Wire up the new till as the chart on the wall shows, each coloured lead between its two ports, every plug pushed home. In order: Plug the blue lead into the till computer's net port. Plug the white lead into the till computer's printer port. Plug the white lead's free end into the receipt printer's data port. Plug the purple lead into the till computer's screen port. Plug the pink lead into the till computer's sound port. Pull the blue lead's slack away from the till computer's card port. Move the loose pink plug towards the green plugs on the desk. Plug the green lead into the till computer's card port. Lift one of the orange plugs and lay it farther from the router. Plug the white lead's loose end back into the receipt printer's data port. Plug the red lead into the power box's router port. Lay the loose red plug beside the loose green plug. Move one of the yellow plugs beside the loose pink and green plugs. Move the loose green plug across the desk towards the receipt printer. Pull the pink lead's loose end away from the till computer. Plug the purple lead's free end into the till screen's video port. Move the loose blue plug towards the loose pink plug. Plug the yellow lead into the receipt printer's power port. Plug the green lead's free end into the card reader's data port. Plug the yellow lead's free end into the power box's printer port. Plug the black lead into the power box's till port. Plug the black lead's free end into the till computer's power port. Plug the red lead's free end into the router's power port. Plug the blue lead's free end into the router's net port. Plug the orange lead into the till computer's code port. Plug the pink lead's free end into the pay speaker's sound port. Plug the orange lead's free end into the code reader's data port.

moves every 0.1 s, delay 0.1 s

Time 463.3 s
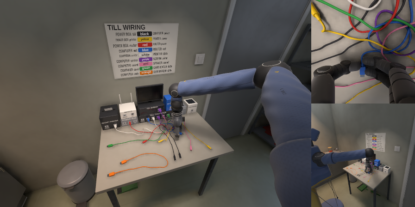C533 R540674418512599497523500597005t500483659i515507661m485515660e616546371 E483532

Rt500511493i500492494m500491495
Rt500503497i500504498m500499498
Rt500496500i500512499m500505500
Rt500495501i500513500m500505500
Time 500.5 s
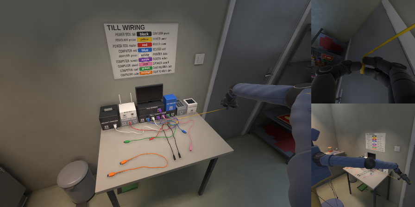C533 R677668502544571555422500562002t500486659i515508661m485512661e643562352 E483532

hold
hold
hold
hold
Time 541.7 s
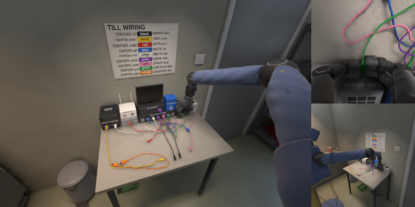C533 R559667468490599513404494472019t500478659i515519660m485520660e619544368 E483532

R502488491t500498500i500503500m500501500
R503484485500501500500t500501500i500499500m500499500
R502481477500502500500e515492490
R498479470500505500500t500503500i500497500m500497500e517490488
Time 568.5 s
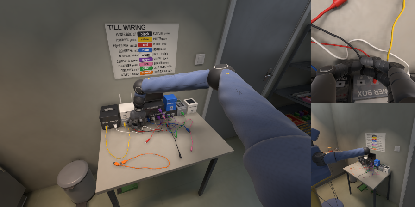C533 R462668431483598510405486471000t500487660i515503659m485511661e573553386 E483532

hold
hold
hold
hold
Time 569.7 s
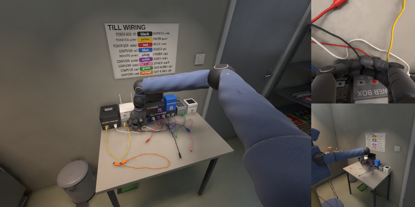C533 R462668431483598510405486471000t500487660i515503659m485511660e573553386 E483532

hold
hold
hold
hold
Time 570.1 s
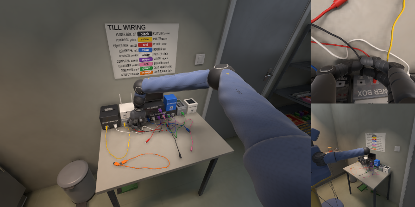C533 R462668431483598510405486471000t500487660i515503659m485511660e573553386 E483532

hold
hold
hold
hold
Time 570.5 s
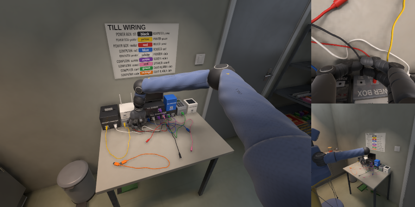C533 R462668431483598510405486471000t500487660i515503659m485511660e573553386 E483532

hold
hold
hold
R498499502e498498500
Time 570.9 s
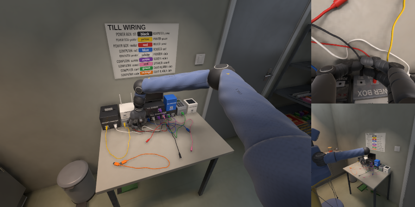C533 R462668431483598510405486471000t500487660i515503659m485511660e573553385 E483532

R497498505500501500500e495500501
R496497509501501500500e496502501
R496497511501501501500e494502501
R496500510
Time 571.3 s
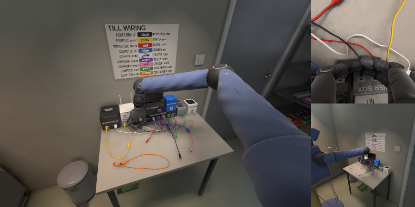C533 R461668435482598511405486472000t500487660i515503659m485511660e572552386 E483532

R496497509
R497498505
R498498504
hold
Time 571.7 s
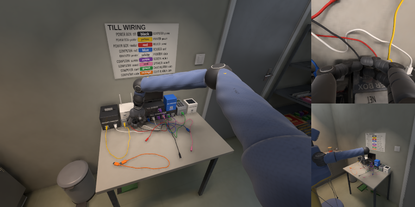C533 R460668437482598511405486472000t500487660i515503659m485510660e570552386 E483532

hold
hold
hold
R499498500
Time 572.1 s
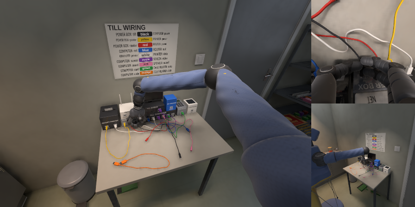C533 R460668437482598511405486472000t500487660i515503659m485510660e570553386 E483532

R500498497
R501498494
R502498491
hold
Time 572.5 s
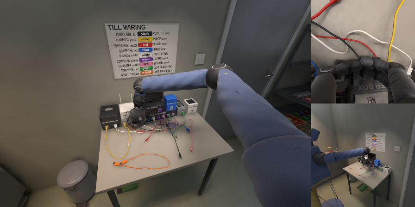C533 R461668435482598511405486472000t500487660i515503659m485511660e572553386 E483532

hold
hold
hold
hold
hold
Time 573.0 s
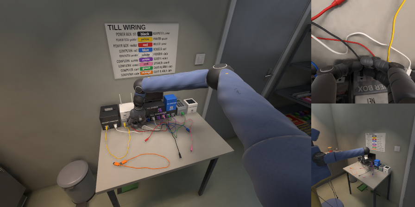C533 R461668434482598511405486472000t500488660i515503659m485511660e572553386 E483532

hold
R498499500499500499500
R497499502497500498500
R496500504
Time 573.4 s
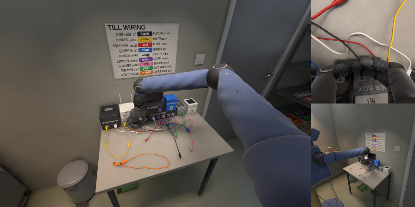C533 R460668435483598510405486472000t500488660i515502659m485511660e570552386 E483532

R497500506498500499500
R498499505
hold
R499498501
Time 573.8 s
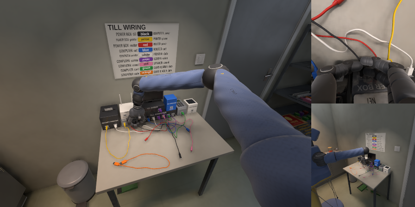C533 R460669437484598507405486473000t500487660i515503659m485511660e567553386 E483532

R499498501
hold
hold
hold
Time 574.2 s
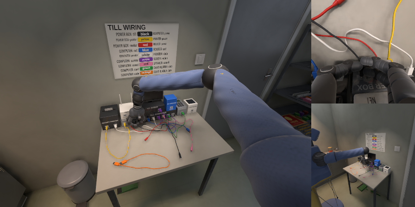C533 R460669437484598507405486473000t500487660i515503659m485511660e567553387 E483532

R498498504
R497497507
R496497509
R496497510
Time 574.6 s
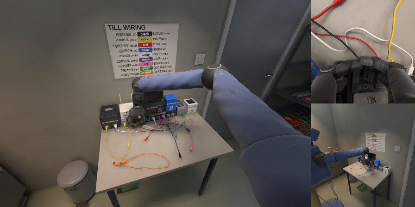C533 R459668438484598507405486473000t500487660i515503659m485511660e566553387 E483532

hold
hold
hold
hold
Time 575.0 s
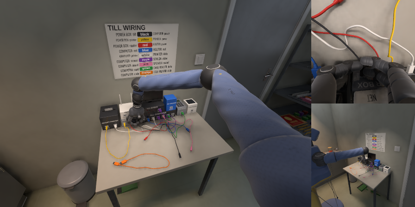C533 R459669439484599507405487473000t500487660i515502659m485511660e565553387 E483532

hold
R498497503t500514490i500493495m500488493
R499497499t500505495i500502499m500496497
Rt500496498i500513501m500505499
R499497499t500492499i500516501m500508500
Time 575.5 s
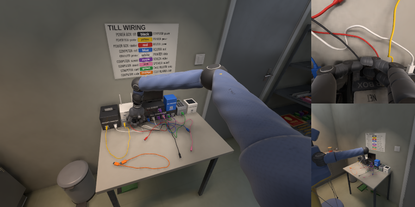C533 R459668439484598507405486473000t500487659i515504659m485511660e566553387 E483532

R500495497t500492500i500516502m500509501
R501493494t500494501i500508501
R503489490t500498500i500502500m500502500e506492499
R504484485500499500500t500501500e509489498
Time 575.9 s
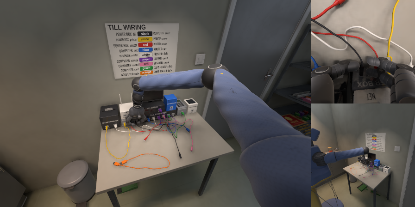C533 R460667437484598507405486473019t500478659i515520660m485519660e568551386 E483532

R509480480500495500500e516488497
R515479475500489499500t500501500e523489496
R523479473501479499500e529485494
R530483470501469499500
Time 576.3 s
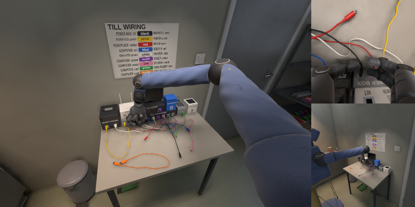C533 R464659429483598506408487462017t500480659i515519660m485519660e577545384 E483532

R537487469501461499500i500499500m500499500
R540491470502456499500
R540495471502455500500e535486488
R540497471501454500500e532487488
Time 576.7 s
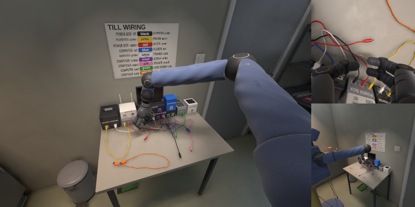C533 R479654416483598500444490418017t500480659i515519660m485519660e593538379 E483532

R539496471501454501500e531488487
R540498471501454501500e530491487
R541497470501454501500e530490486
R540497470501454502500e527490486
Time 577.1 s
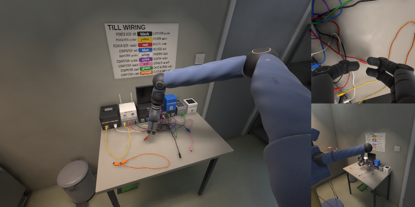C533 R496654404484598492506493400016t500480659i515519660m485518660e607533373 E483532

R540497470501454502500e525491486
R540498471500455502500e524491486
R540498471500454502500e521491486
R539497471500454502500e521490486
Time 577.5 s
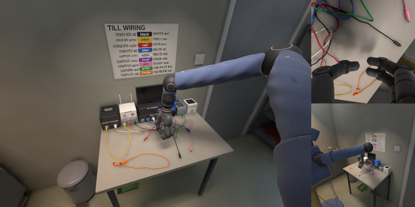C533 R513654392489598485567497426016t500480659i515519660m485518660e618528366 E483532

R538497471499455502500e516491488
R537497472498457501500e515491489
R533497475498462501500e513493490
R527497480499469501500e511494491
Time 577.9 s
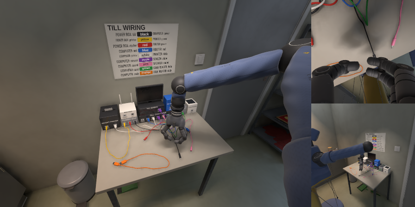C533 R529653380497598480598499480016t500480659i515519660m485518660e625524361 E483532

R518497486499479500500
R510498492499488499500
R503498497499495499500
hold
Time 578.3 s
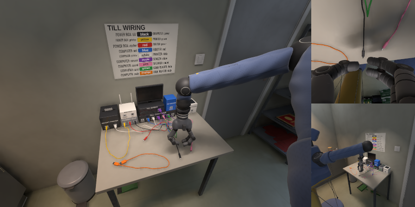C533 R536652375502598479600500508016t500480659i515519660m485518660e627523359 E483532

R499499499500500500500
hold
hold
hold
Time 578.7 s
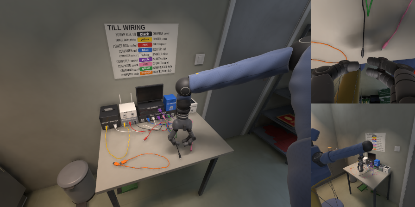C533 R536652375502598479600500508016t500480659i515519660m485518660e627523359 E483532

R499505498501500500500
R499513498502500500500
R499524497504500500500
R498531496506500500500e504526505
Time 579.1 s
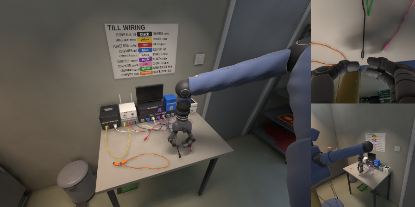C533 R536658375502598481600500508016t500480659i515519660m485518660e626526361 E483532

R498533495506500501500e506534504
R499530496505500501500e505529503
R499523497
R498516498
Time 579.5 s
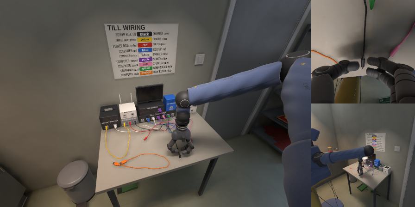C533 R535671374501599487600500508016t500480659i515519660m485518660e627537363 E483532

R496511499
R495507500
R495503500
R496501500
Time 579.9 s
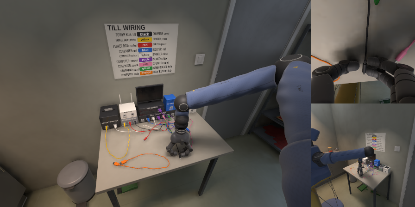C533 R534675374501599488600500508016t500480659i515519660m485518660e625539364 E483532

hold
hold
Rt500504500i500496500m500496500
Rt500505500i500495500m500495500
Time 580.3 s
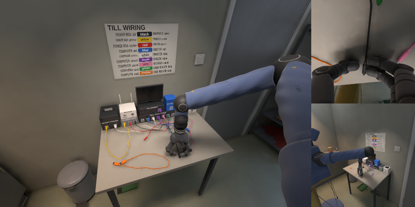C533 R533676374501599488600500508015t500480659i515518660m485518660e625539365 E483532

Ri500495500m500495500
Rt500504500i500495500m500495500
Rt500504500i500495500m500495500
Ri500495500m500495500
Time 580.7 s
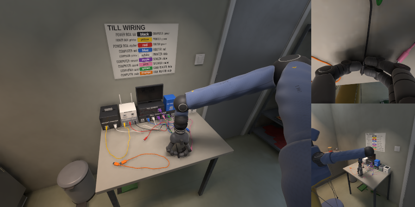C533 R533676374501599488600500508004t500486659i515512660m485512661e625539365 E483532

Rt500499500i500495500m500500499
R499499499i500494499m500500499
Rt500502498i500498498m500497498
Rt500505498i500498498m500496499
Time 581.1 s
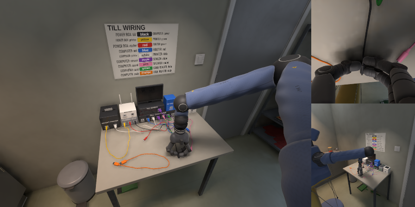C533 R533675374501599488600500508004t500484659i515509661m485512660e625539365 E483532

Rt500505498i500499498
hold
Rm500495498
Rt500505497i500497498
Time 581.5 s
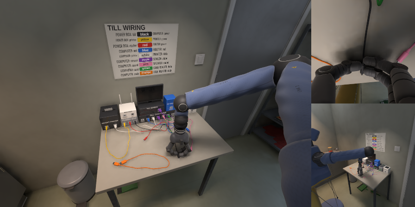C533 R533675374501599488600500508003t500485659i515509660m485512661e625539365 E483532

Rm500494497
Rt500506497
R499496499i500496498
R499493500m500493497
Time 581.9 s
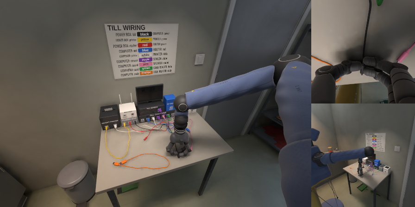C533 R533675374501599488600500508003t500486659i515509660m485512661e625539365 E483532

R499486501501501500500t500507496m500493496
R498480503501503500500t500508495i500495497m500492496
R496472509500507500500
R494467515500511500500e502484495
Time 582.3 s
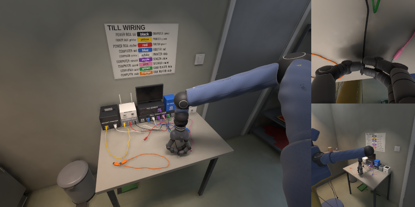C533 R532667377500599488600500503003t500486659i515509660m485512661e626536363 E483532

R491463521500516499500t500509495i500494497m500491496
R488460525500521499500
R485460528500527500500t500510494i500493496m500490495
R483462530500533500500
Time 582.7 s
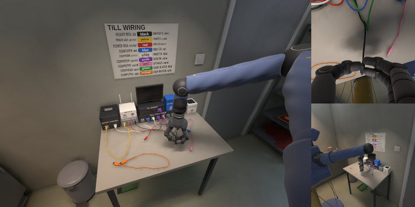C533 R528651387497599489596500473002t500486659i515509660m485512661e626528362 E483532

R480465531500538499500t500511493i500492495m500489494e492490503
R477467532500541499500e488490505
R475472531500543500500t500512492i500491495m500488493e487494506
R475477529500544500500
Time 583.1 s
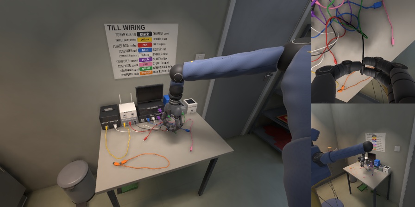C533 R519638401491599492565499424002t500486659i515509660m485512661e621524363 E483532

R474483527501545500500
R474491523501544499500t500514492m500487493
R473497520501544499500t500514491i500490494e480505512
R471501520501545500500e477506513
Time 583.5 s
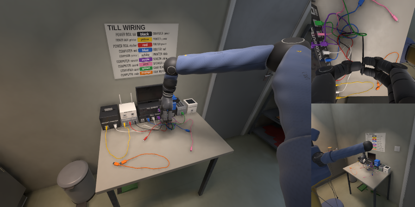C533 R508634412489599499505499400002t500486659i515509660m485512661e613525368 E483532

R470505519501544500500t500515490i500489493m500486492e476509514
R470509518501544500500e472513516
R470515517501544500500e471515516
R468520516502544500500e467518517
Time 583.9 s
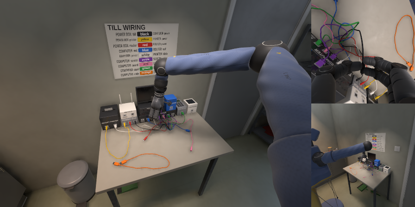C533 R496638421490599506444499417002t500486659i515509660m485512661e602529374 E483532

R467525515503541500500e460510516
R468528514504537498500e452502515
R470530514506531495500e443507516
R473531514506525492500e438512515
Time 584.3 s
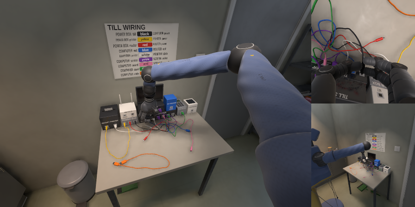C533 R483650428499599514409505459002t500486659i515509660m485512661e581532381 E483532

R478533514505518492500e437506511
R483531513505512493500e444504507
R489526511504507495500e462510505
R495521507e479515504
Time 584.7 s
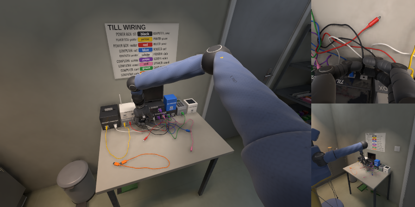C533 R477664434512598518403515479002t500486659i515509660m485512661e559535385 E483532

R499514505
R499507502
R498501500
hold
